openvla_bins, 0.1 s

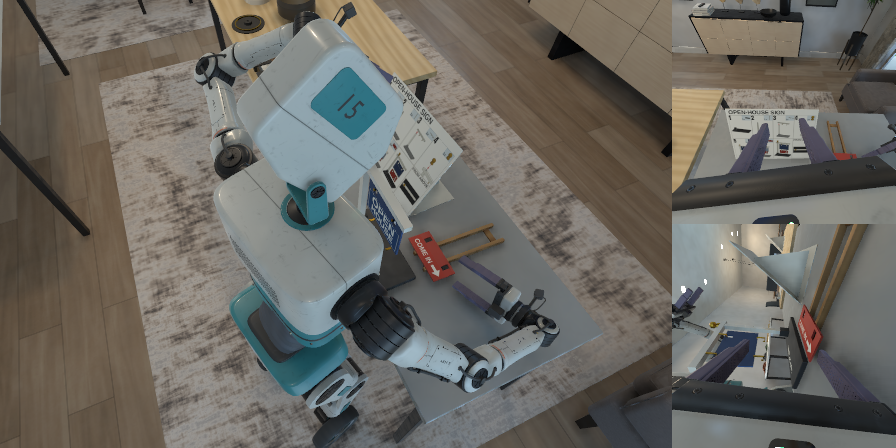R 367 146 1221, -68 -53 51, 9 63 77, 126. L 119 -402 1110, 70 12 70, 49 63 -60, 56. Base. Camera 1190, 0 -56 -83

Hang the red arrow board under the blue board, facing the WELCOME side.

128 128 129 128 127 128 252 128 128 128 128 128 128 111 128 128 128
